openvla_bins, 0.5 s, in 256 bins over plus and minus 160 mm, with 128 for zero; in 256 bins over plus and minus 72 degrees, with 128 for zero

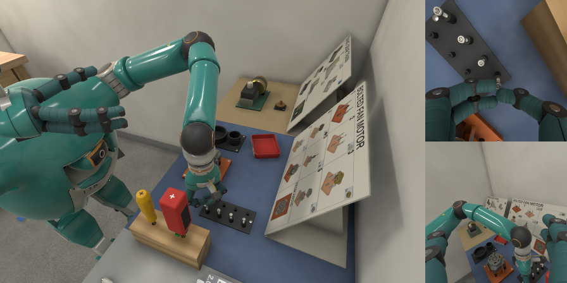R -185 -80 374, 82 -35 46, 56 63 -53, 126, tips 0 -75 146, 12 74 147, -12 74 147. L -18 170 635, 6 75 66, -90 32 -29, 0, tips 0 8 129, 12 -8 131, -12 -5 129. Base. Camera 1387, -6 -75 -66

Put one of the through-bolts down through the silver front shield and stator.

128 128 128 128 128 128 255 128 128 128 128 128 128 128 128 128 129 133 132 128 128 128 0 128 128 128 128 128 128 128 129 128 128 128 128
